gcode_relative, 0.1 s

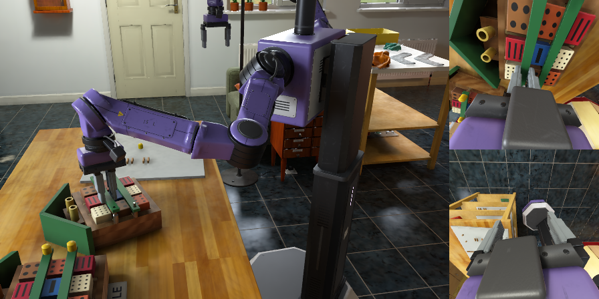R 529 -245 278, 0 0 -100, -62 -79 0, 94. L 250 681 97, -5 3 -100, -47 -88 0, 15. Base. Camera -406 1239 596, 47 -78 -42, -86 -52 0

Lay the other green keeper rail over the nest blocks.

T2 G91 G1 X0.1 Y0.2 Z-2.5 A0.0 B0.0 C0.0 S0.3
